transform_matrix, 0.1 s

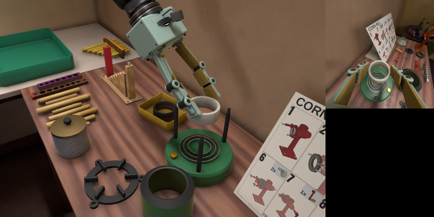R 887 -348 997, 24 -66 -71, -94 -35 0, 83. Camera 480 -800 1397, 44 69 -58, 84 -54 0
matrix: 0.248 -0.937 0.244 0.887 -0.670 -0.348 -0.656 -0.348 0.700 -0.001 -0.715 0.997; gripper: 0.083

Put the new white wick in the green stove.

matrix: 0.248 -0.937 0.246 0.886 -0.668 -0.350 -0.657 -0.347 0.702 -0.001 -0.712 0.961; gripper: 0.076
